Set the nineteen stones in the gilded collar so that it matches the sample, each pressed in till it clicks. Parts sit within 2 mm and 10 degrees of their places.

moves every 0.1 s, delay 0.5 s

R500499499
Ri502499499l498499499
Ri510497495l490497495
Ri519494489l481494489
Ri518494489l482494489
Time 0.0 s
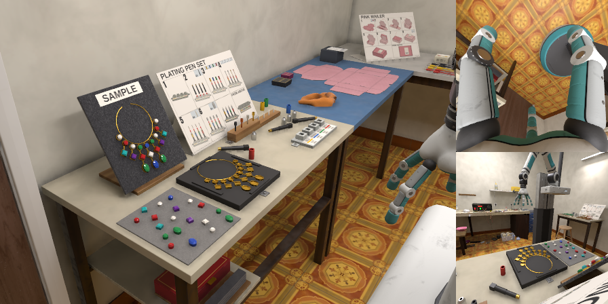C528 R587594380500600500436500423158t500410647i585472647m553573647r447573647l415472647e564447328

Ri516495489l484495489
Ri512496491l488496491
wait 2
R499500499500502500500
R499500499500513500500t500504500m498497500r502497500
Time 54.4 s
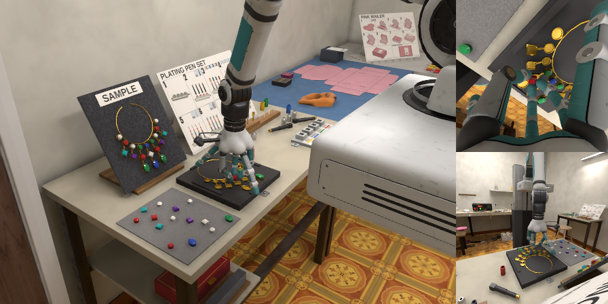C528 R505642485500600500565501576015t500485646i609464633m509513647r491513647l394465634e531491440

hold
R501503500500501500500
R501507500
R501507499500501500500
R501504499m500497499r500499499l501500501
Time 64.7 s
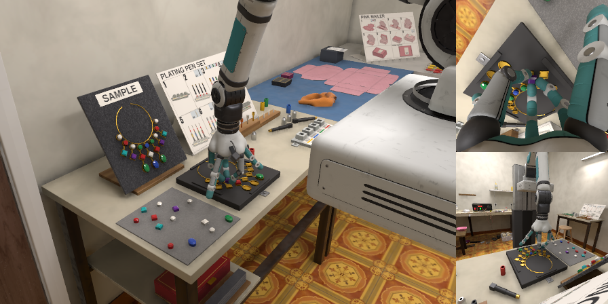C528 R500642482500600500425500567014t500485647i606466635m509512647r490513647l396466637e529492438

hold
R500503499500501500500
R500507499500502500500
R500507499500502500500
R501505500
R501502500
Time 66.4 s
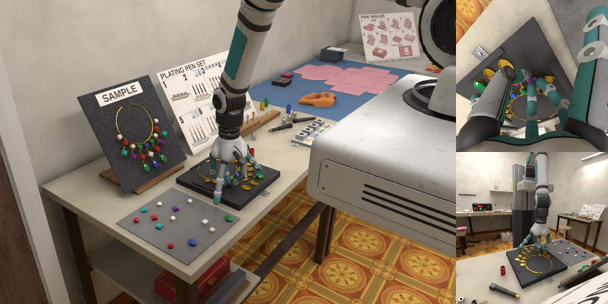C528 R500646483500600500419500558015t500485647i606466635m509512647r490513647l395466636e528496439

Ri505498496l494498495
Ri505498495l493498494
Rt500502500i505498496m498498500r502498500l493498494
R500498500500498501500t500505500m496495500r504495500
R499497501500496501500t500505500
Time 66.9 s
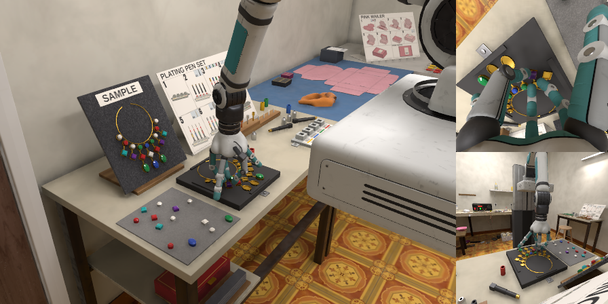C528 R500643483500600500419500558019t500482647i606466635m510514647r489515647l396466637e529493439

R499498501500495500500t500506499m496495499r504495499
R499500501500495500500t500506500m496495499r504495499
R499500500500495500500t500505500m496495500r504495500
R499499500500495500500t500505500m496495500r503495500
R500499500501494500500t500505500m495494502r505494502
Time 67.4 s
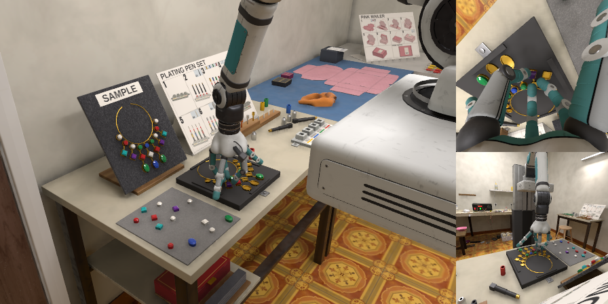C528 R500643483500600500418500557015t500484647i613463629m509513647r491513647l388464630e529493439

R501500500500495500500t500503499i499500501m496496498r504496498l501500501
R500503499500497500500t500504498i496501503m495495497r505496495l503501502
R500507499i496501504m494495498r506495497l504501503
R501509499t500504498i496501504r506496498l503501503
R501510499i495502504l505501504
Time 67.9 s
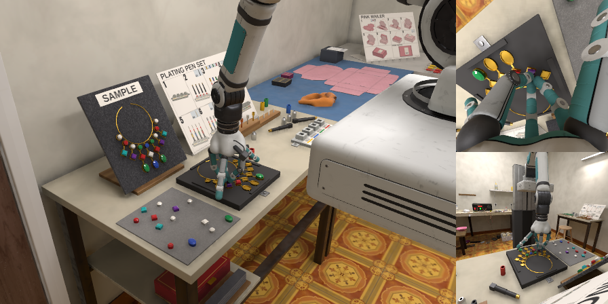C528 R499643484500600500412500548002t500492647i613463629m506507648r493507648l387463629e529493439

R501510499i498501502l505502504
Rl503501502
R500502500l502501502
R500494500
R498490502
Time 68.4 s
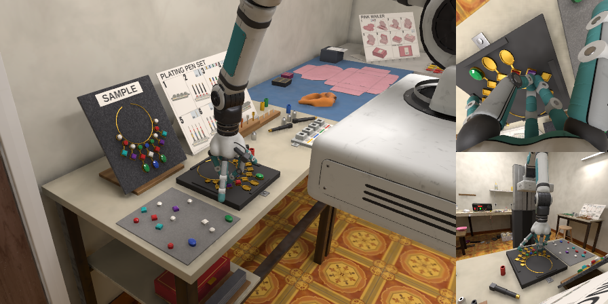C528 R499644484500600500411500545000t500496645i609464632m506506651r494506651l390464632e528495439

R497488504l501500500
R498492503l499499499
Rl499500499
Rl501500500
hold
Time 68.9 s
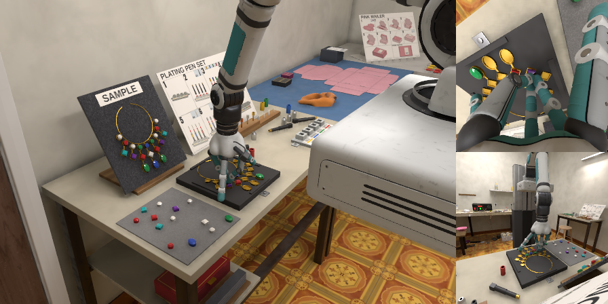C528 R499643484500600500411500545000t500495646i607465634m506505651r493506650l395466636e528494439

Rl501500500
R498499496t500498500i501499499m497500498r503499498l497499498
R494499492t500490501i504499497m502507499r497508500l494498496
R487499486t500487501i504499496m506512496r495511497l491497493
R481499479t500487500m506512496r495511497
R474499472i504499496m506510498r495508498
R470499468i504499496r497504499
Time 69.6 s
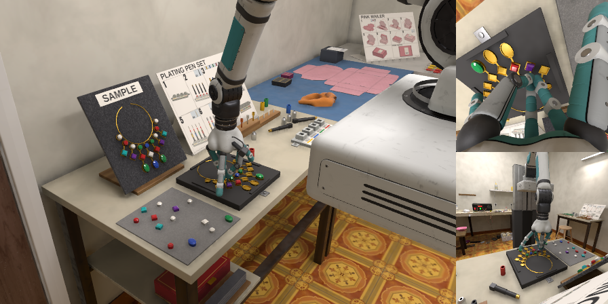C528 R498641485500600500411500545000t500495646i608465634m506505651r493506650l397466637e528493439

R467500465t500499500i506498494m502502500
R467500464i504498496
R467502465
R468505466i504499496
R472510471
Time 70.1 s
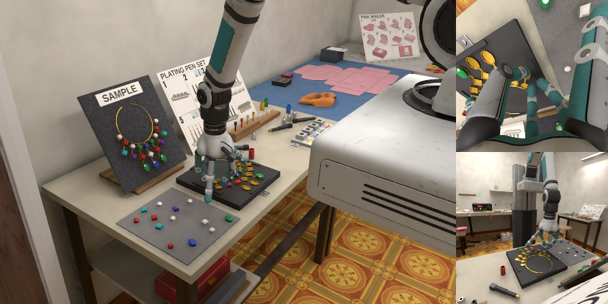C528 R489641476500600500411500545022t500480647i608465633m511515647r489515647l388463630e522491434

R479513477
R487513486
R495511493
R498506498i504498496
hold
